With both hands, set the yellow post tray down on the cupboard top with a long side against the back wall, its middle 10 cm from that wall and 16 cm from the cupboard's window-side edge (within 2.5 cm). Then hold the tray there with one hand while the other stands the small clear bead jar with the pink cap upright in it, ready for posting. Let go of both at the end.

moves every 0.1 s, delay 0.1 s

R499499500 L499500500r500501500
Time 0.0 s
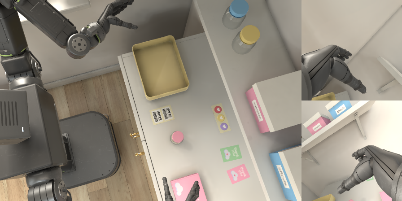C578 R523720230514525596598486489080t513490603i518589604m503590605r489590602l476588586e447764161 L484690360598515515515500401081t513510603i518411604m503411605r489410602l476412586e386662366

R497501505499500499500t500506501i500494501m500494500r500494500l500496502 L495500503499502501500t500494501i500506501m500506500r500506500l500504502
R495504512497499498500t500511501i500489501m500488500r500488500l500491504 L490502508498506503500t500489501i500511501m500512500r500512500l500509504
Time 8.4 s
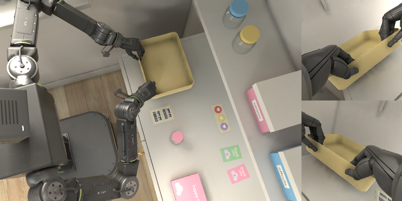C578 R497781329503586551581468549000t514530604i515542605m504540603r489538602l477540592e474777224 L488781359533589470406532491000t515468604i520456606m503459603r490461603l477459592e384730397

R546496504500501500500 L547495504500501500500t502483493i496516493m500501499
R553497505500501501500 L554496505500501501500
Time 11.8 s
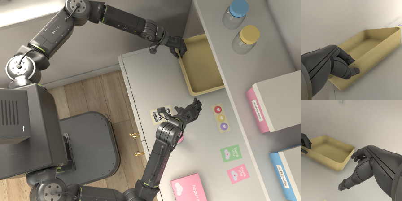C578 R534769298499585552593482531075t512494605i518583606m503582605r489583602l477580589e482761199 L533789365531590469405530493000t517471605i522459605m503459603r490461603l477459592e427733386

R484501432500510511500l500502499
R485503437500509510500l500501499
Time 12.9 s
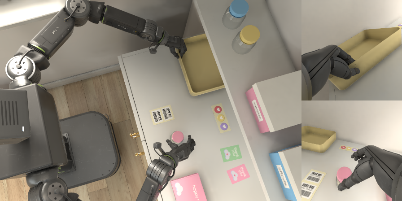C578 R528770268494584554599497516076t513495605i517583606m503583605r489584602l477582589e472758177 L533789365531590470405530493000t517471605i522459605m503459603r490461603l477459592e427733386

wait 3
R499508503t500503500i500496500m500495500r500495500l500495502
R499516506
R499522509t500503499m500495500r500495500l500495502
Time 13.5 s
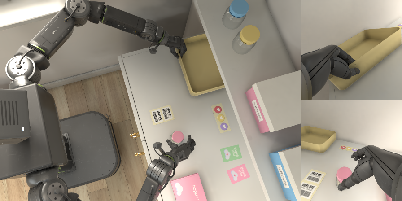C578 R528771268494584554599497516074t513496605i517582606m503582605r489583602l477581589e472758177 L533789365531590470405530493000t517471605i522459605m503459603r490461603l477459592e427733386

R499522509t500503499i500497499m500495500r500495500l500495501
R498520508t500503500i500496500m500495501r500495500l499495500
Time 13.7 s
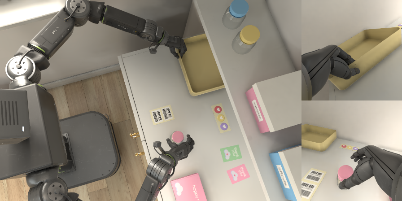C578 R527775270494584554599497516067t513499605i517579606m503578605r489578602l477575592e471761178 L533789365531590470405530493000t517471605i522459605m503459603r490461603l477459592e427733386

R498516506t500505500i500496500m500495500r500495500
R499510504t500506500i500494500m500495500r500495500
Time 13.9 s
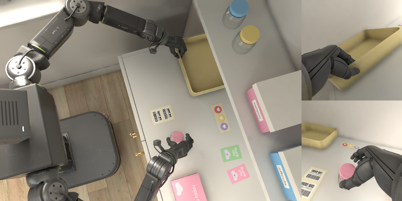C578 R527778271494584554599497516063t513500604i517577605m503575605r489576602l477572593e471761179 L533789365531590470405530493000t517471605i522459605m503459603r490461603l477459592e427733386

R499505502m500495500r500495500l500497499e501500501
Rt500505500i500495500m500495500r500495500l500495500
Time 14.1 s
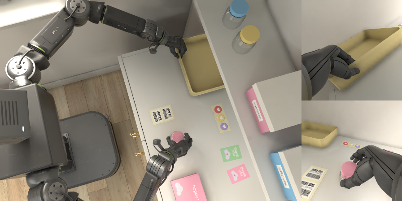C578 R527780271494584554599497516057t513503604i517574605m503573605r489573602l477570592e471763179 L533789365531590470405530493000t517471605i522459605m503459603r490461603l477459592e427733386

Rt500505500i500495500m500495500r500495500l500494500
Rt500505500i500495500m500495500r500495500l500494500
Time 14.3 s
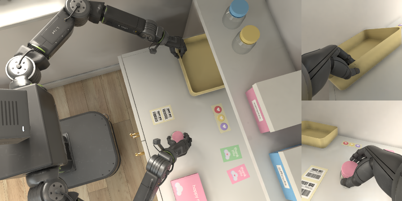C578 R527780272494584554599497516051t513506604i517571605m504570605r489570602l477567591e471762179 L533789365531590470405530493000t517471605i522459605m503459603r490461603l477459592e427733386

Rt500505500i500495500m500495500r500495500l500494500
Rt500505500i500495500m500499500r500495500l500494500
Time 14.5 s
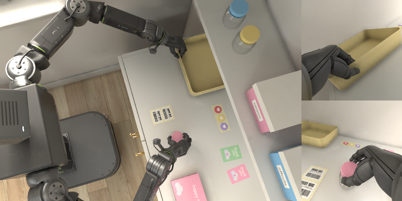C578 R527780272494584554599497516045t513509604i517567605m504567605r489566602l477564592e471762179 L533789365531590470405530493000t517471605i522459605m503459603r490461603l477459592e427733386

Rt500499500i500495500r500495500l500495500
Rt500506500i500498500m500498500l500502500
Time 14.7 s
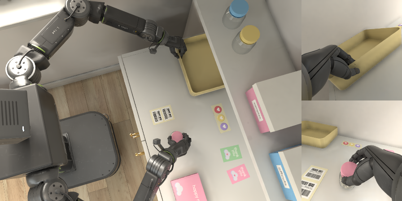C578 R527780272494584554599497516044t513510604i517566605m503566606r489563602l477560592e471762179 L533789365531590470405530493000t517471605i522459605m503459603r490461603l477459592e427733386

Rt501516498i500494499m500495499
Rt502525495i500490498m500493498
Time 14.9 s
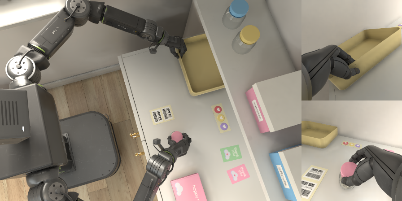C578 R527780272494584554599497516044t513509605i517565605m503566606r489561602l477558592e471762179 L533789365531590470405530493000t517471605i522459605m503459603r490461603l477459592e427733386

Rt502525495i500488498m500492498
Rt501521496m500491498r500497499l500499500
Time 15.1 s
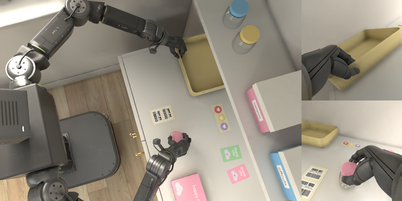C578 R527780272494584554599497516041t513512604i518565605m503566606r489561602l477561592e471762179 L533789365531590470405530493000t517471605i522459605m503459603r490461603l477459592e427733386

Ri499487498
R499496500
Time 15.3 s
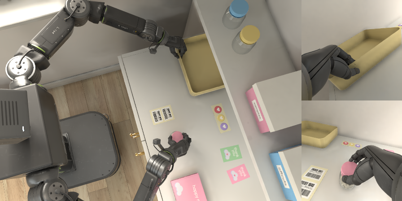C578 R527780272494584554599497516040t513512604i518565605m503566605r489561602l477562592e471762179 L533789365531590470405530493000t517471605i522459605m503459603r490461603l477459592e427733386

R500489500
R500480501
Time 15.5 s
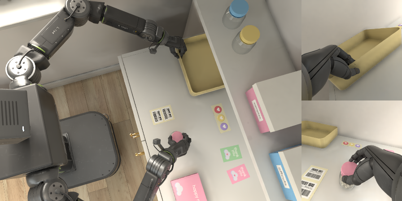C578 R527780272494584554599497516040t513512604i518565605m503566605r489560602l477561592e471762179 L533789365531590470405530493000t517471605i522459605m503459603r490461603l477459592e427733386

R501472503
R501470506 Lt495479491i494510495
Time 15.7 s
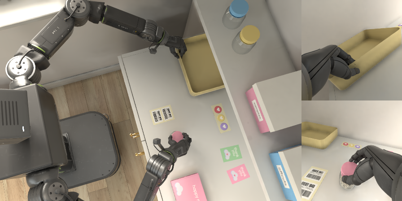C578 R527778272494584553599497516040t513512604i517565605m503566605r489560602l477561592e472761179 L533789365531590470405530493000t517471605i522459605m503459603r490461603l477459592e427733386

R502472508t500523495m501491498
R502479507t500525494i500487497
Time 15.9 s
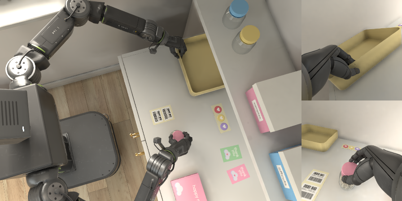C578 R528773272494584554599497516039t513512604i517564605m503565605r489560602l477561592e474760181 L533789365531590470405530493000t517471604i520459605m503459603r490461603l477459592e427733386

Rr501497500 Li500509496
hold
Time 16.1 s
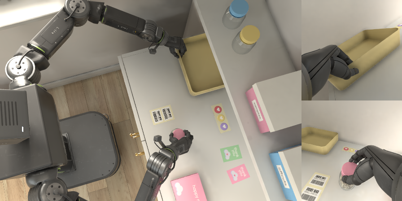C578 R528769274494584554599497516039t513512604i518564605m503565605r489560602l477561592e475759182 L532789364531590470405530493000t514470604i515459605m503459603r490461603l477459592e427733386

R500498501 Lt497480492i502510496
hold
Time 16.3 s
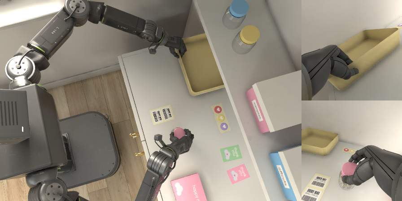C578 R528768274494584554599497516039t513513604i518563605m503565605r489560602l477561592e476758183 L532789364531590469405530493000t515470604i515459605m503459603r490461603l477459592e427733386

Lt496480492
hold
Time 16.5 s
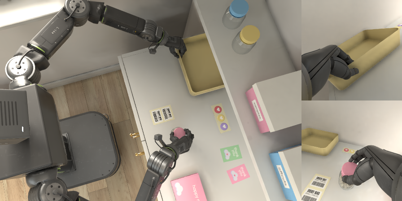C578 R528768274494584554599497516039t513513604i518563605m503565605r489560602l477561592e476758183 L532789365531590470405530493000t515470604i519458605m503459603r490461603l477459592e427733386

Li497510496
R500498501
R503494508
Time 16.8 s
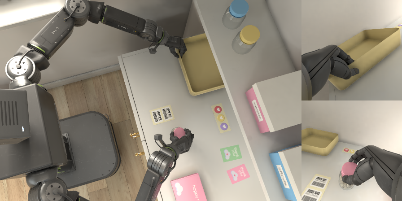C578 R528768274494584554599497516039t513513604i518563605m503565605r489560602l477561592e476758183 L532789365531590470405530493000t515470604i518459605m503459603r490461603l477459592e427733386

R507490517
R512486529
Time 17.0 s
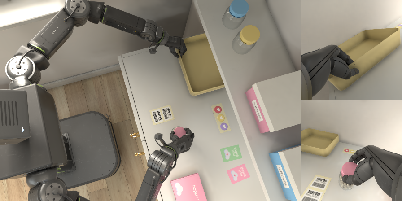C578 R529767276494584554599497516039t513513604i518563605m503565605r489560602l477561592e478758185 L532789365531590470405530493000t515471604i518459605m503459603r490461603l477459592e427733386

R516484540
R520485550e527487548
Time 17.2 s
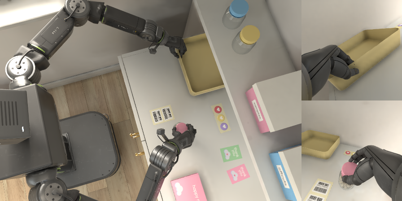C578 R532764282494584553599497516039t513513604i518563605m503565606r489560602l477561592e481758192 L532789365530590470405530493000t515471604i518459605m503459603r490461603l477459592e427733386

R523487556500501500500e527481552
R524490560e524481557
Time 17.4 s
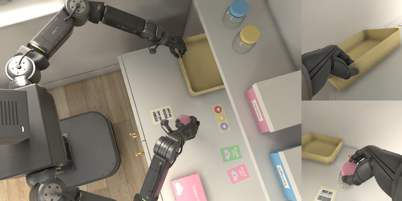C578 R535762291493584553599498516039t513513604i518563605m503565606r489560602l477561592e485755200 L532789365530590470405530493000t515471604i518459605m503459603r490461603l477459592e427733386

R525493561e519484561
R525496562e514485564 Lt494479491i499509496
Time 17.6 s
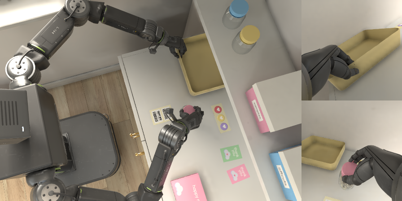C578 R539761301493584553599498516039t513513604i518563605m503565606r489560602l477561592e489753210 L532789365530590469405530493000t515471604i518459605m503459603r490461603l477459592e427733386

R525498562
R525500562
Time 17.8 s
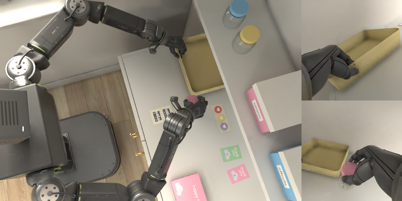C578 R542761309493584553599498516039t513513604i518563605m503565606r489560602l477561592e490751215 L533789365530590469405530493000t515471604i519459605m503459603r490461603l477459592e427733386

R524502561
R524506558
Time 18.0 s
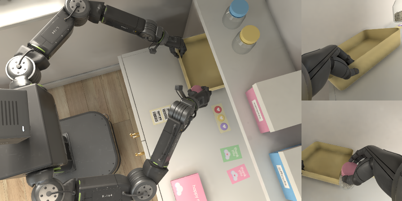C578 R547761322493584553599498516039t513513604i518563605m503565606r489560602l477561592e491747231 L532789365530590469405530493000t515471604i519459605m503459603r490461603l477459592e427733386

R521510552
R516519542e489478555
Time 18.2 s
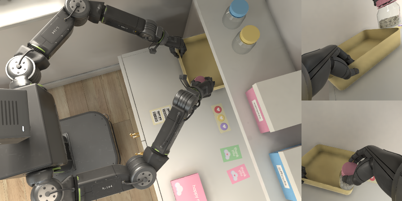C578 R550762329493584553599498516039t513513604i518563605m503565606r489560602l477561592e490745237 L532789365531590469405530493000t515470604i519459605m503459603r490461603l477459592e427733386

R512527531e488481543
R509531519e489488531
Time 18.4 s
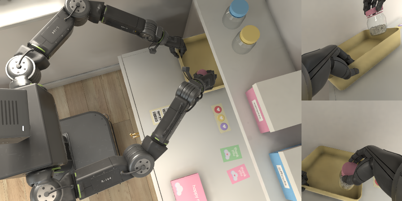C578 R553766337493584553599498516039t513513604i518563605m503565606r489560602l477561592e487740250 L532789365531590469405530493000t515470604i519458605m503459603r490461603l477459592e427733386

R506531510e491495522
R503528504e494499514
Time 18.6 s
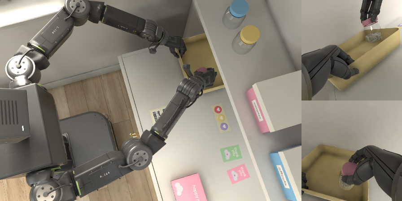C578 R554770339494584553599498516039t513513604i518563605m503565606r489560602l477561592e486739252 L532789365531590469405530493000t515470604i519458605m503459603r490461603l477459592e427733386

R502524501501501500500e495500510
R501518500e496500508
